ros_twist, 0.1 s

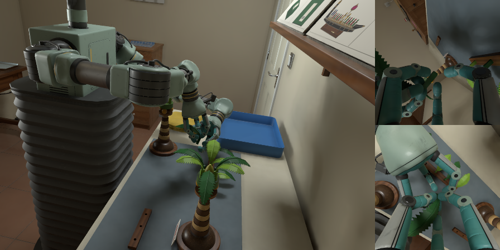R 503 -31 193, 29 10 -95, 19 -98 -4, 4, tips 0 -10 145, 9 5 145, -9 5 145. L 507 -37 149, -30 -89 -35, 14 32 -94, 30, tips 0 23 133, 20 -11 132, -20 -12 133. Base. Camera 571 -909 648, -12 89 -43, 98 18 10

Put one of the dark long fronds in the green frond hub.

right_twist: {linear: {x: 0.000, y: 0.000, z: 0.000}, angular: {x: 0.00, y: 0.00, z: 0.00}}
right_gripper: {position: 0.006}
right_thumb: {thumb_x: 0.000, thumb_y: 0.000, thumb_z: 0.000}
right_index: {index_x: 0.000, index_y: 0.000, index_z: 0.000}
right_middle: {middle_x: 0.000, middle_y: 0.000, middle_z: 0.000}
left_twist: {linear: {x: 0.007, y: 0.025, z: -0.003}, angular: {x: 0.00, y: 0.00, z: 0.00}}
left_gripper: {position: 0.030}
left_thumb: {thumb_x: 0.000, thumb_y: 0.000, thumb_z: 0.000}
left_index: {index_x: 0.000, index_y: 0.000, index_z: 0.000}
left_middle: {middle_x: 0.000, middle_y: 0.000, middle_z: 0.000}
cmd_vel: {linear: {x: 0.000, y: 0.000}, angular: {z: 0.00}}
